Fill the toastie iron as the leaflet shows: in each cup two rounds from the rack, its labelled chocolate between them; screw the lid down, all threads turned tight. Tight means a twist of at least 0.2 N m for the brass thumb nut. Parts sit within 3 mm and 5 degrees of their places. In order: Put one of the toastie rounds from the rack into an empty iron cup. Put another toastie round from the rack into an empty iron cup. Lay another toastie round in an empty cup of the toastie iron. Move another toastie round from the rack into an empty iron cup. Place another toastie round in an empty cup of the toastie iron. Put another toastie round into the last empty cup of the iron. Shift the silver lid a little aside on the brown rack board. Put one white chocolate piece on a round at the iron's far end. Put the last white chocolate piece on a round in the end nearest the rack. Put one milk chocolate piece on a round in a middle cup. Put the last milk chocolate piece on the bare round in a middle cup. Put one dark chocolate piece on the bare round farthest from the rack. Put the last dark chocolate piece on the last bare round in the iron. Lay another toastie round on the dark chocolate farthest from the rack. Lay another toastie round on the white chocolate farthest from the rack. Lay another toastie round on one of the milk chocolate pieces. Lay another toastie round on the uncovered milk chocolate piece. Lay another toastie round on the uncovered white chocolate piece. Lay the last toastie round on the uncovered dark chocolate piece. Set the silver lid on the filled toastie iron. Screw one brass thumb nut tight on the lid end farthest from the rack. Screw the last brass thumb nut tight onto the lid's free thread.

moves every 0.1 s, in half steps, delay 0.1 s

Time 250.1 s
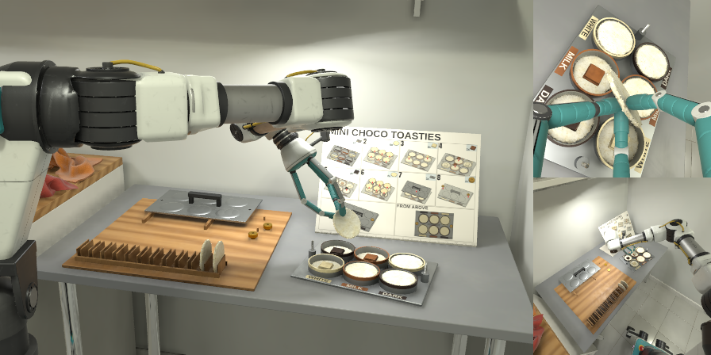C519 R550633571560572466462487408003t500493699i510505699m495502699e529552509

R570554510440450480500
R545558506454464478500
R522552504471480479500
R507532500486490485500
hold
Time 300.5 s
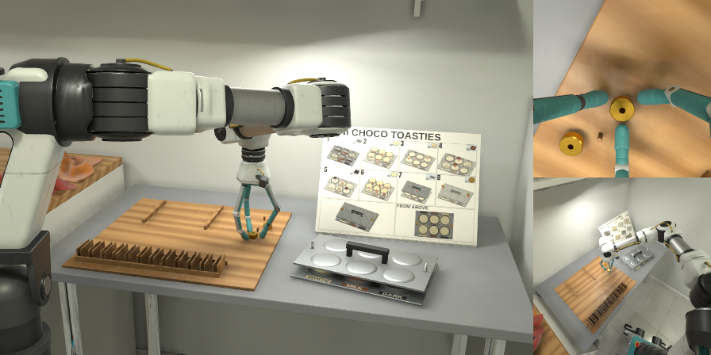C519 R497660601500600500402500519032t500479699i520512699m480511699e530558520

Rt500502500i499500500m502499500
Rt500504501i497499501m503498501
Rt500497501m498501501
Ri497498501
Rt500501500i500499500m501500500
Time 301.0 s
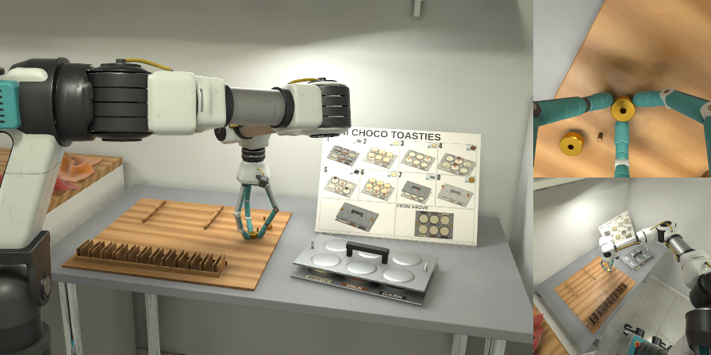C519 R497660601500600500402500519025t500481700i516510700m483509700e530558520

Rt500508499i495497498m507496498
Rt500512497i491494496m513493496
Rt500510497i489494496m513492496
Ri489494496m512492496
hold
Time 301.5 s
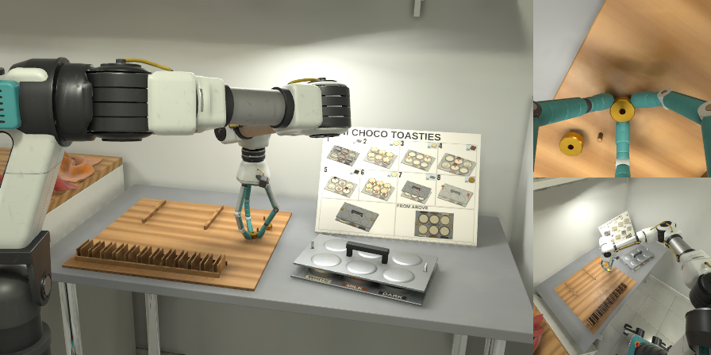C519 R497660601500600500402500519020t500484699i515508699m485509699e530558520

Rt500509497i488494496
Rm512491495
hold
Ri488493495m513491495
Rt500510497
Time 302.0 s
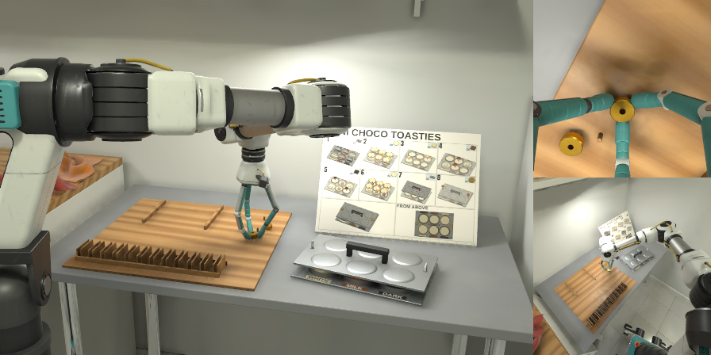C519 R497660601500600500402500519020t500484699i514508699m485509699e530558520

Ri487493495m514491495
R500498497
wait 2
R500478497
R502458497
R513432490500494500500e514474481
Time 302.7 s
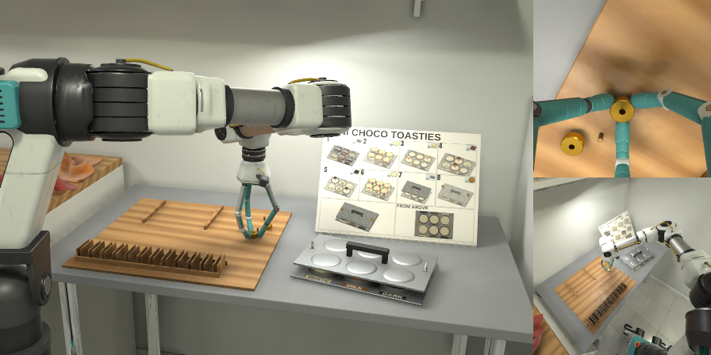C519 R497658601500600500402500519020t500484699i514508699m485509699e530558519

R530422480500488500500e521468468
R562430464500478500500
R588450448500470500500
R606468437500464500500
R614478433500462500500
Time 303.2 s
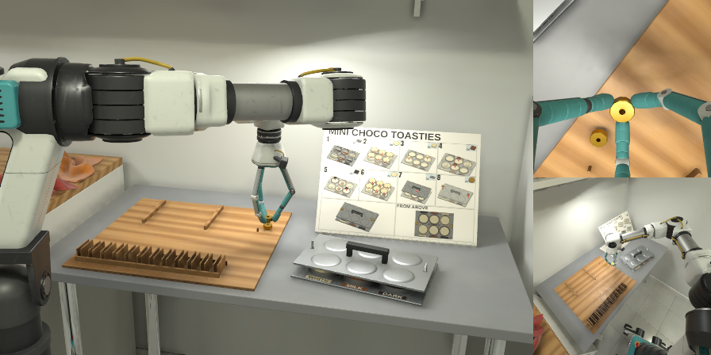C519 R511645593500600500400500502020t500484699i514508699m485509699e537552506

R616484431500460500500
R616486431498460499500
R614486433498460499500
R614486433498460499500
R614488433500460500500
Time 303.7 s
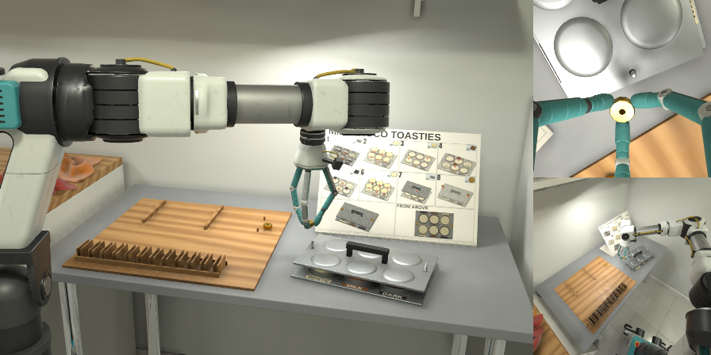C519 R537642578500600500404500472020t500484699i514508699m485509699e543549488

R616490431500460500500
R616490431501460498500
R614490433501460498500
R614492433500460497500
R616494431498460499500i488494496m515491494
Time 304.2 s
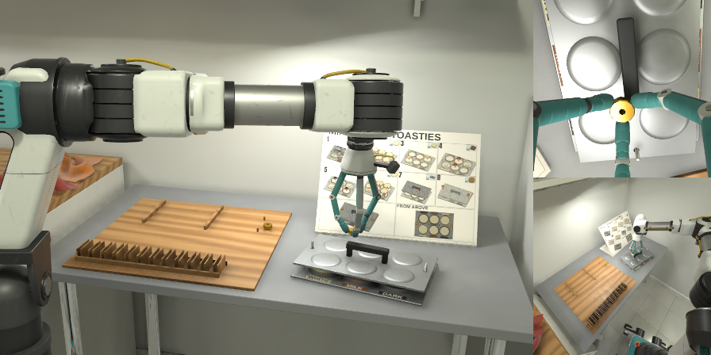C519 R562641564500600500416500445020t500484699i514508699m485509699e544547475

R616496431498460499500
R614496433500460500500e501502481
R609504437501462498500e500506490
R597516443501466498500
R569526457501476498500
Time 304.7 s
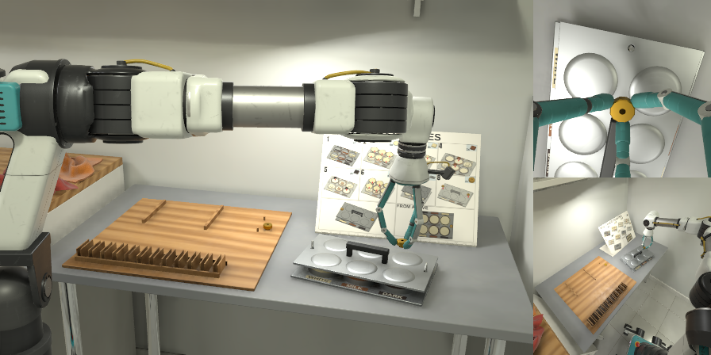C519 R585642551500600500434500425020t500484699i514508699m486509699e544547470

R543530472500484497500
R518522486
hold
hold
hold
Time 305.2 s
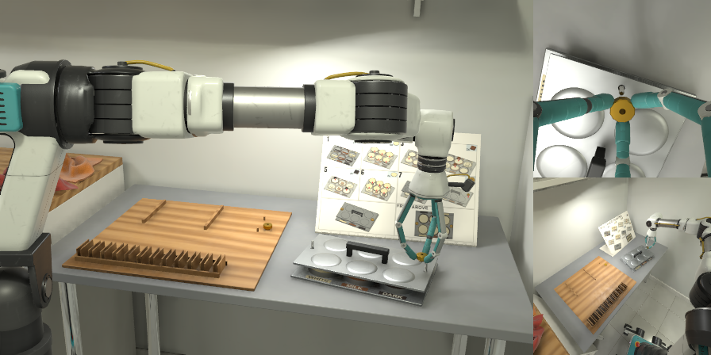C519 R593647546501600500441500419020t500484699i514508699m486509699e544547471

hold
hold
R496496499502500501500
hold
R496496499
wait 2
R498496499
R502498497
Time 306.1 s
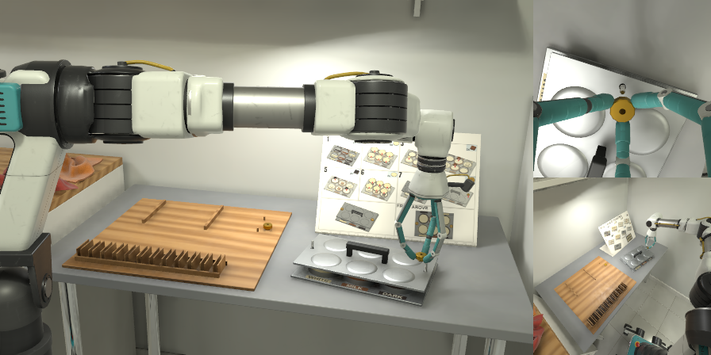C519 R593647547500600500441500419020t500484699i514508699m486509699e544547471

R507498498
R510498497
R510498497
R508500496
R505500496
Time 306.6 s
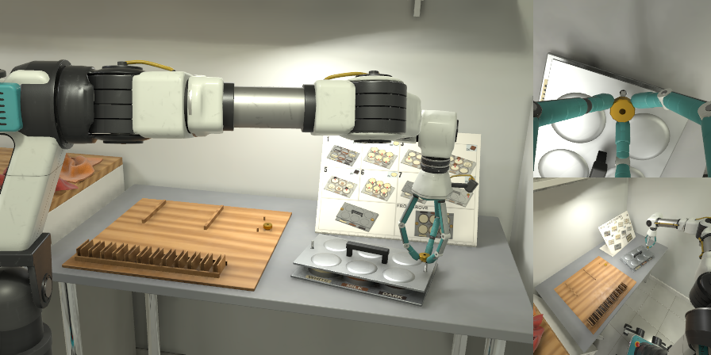C519 R595647547500600500441500419020t500484699i514508699m486509699e544547472

R502502497
hold
R497500498
R497500498
R497500498
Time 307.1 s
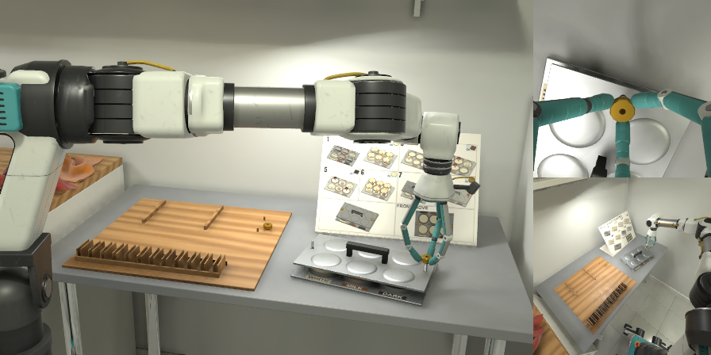C519 R596648547500600500441500419020t500484699i514508699m486509699e544548473

R497502498
R497502498
R497506498
R497506498
R497508498
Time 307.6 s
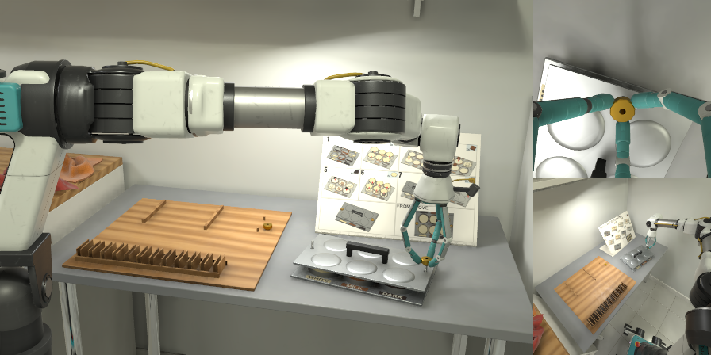C519 R596650547500600500441500419020t500484699i514508699m486509699e544548473

R497510498
R497510498
R497510498
R497506498
hold
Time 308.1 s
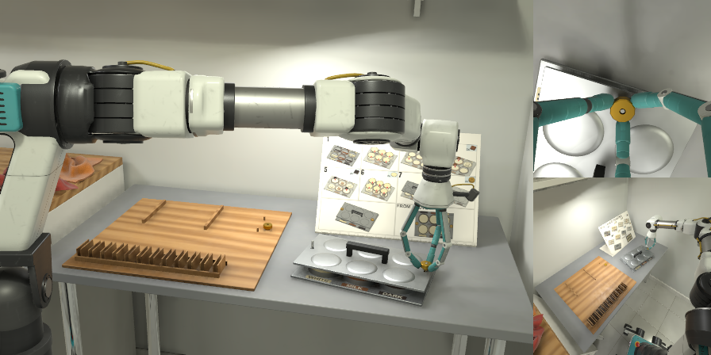C519 R596653546500600500441500419020t500484699i515508699m486509699e544548474

hold
R496498499499546502500
R496498499499590502500
R497498498500622500500
R495498496500632500500t501510497i487496496m512490495
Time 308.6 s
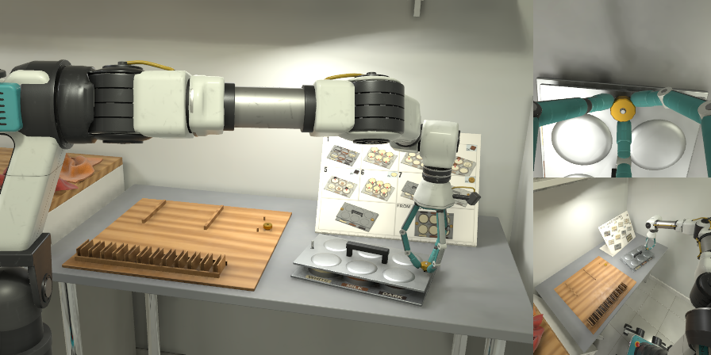C519 R596653547500600500414500450020t500484699i516507699m487510699e544548475

R495498496500636500500
R495498496500636500500t501510497i486496496
R495498496500636500500
R497498498500634500500
R497498498500634500500
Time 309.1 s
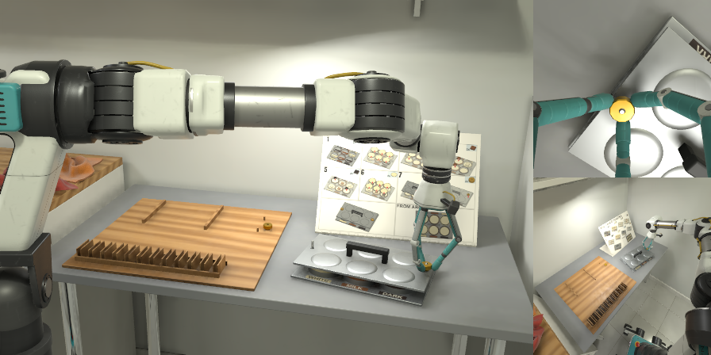C519 R596653546500600500407500538020t500484699i515508699m486509699e544548474

R496498499500636500500
R496498499500636500500
R496498499500636500500
R494498498500636500500t501510497i486496496m512490495
R494498498502636501500
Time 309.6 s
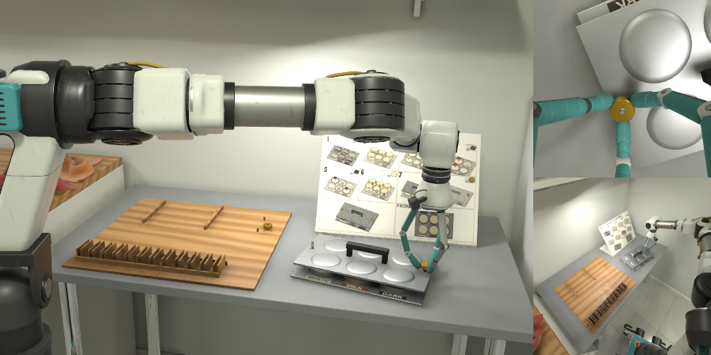C519 R596653546500600500483500599020t500484699i515508699m486509699e544547475

R496498499502636501500
R497498498500634500500
R497498498500634500500
R497498498500634500500
R497498498500636500500
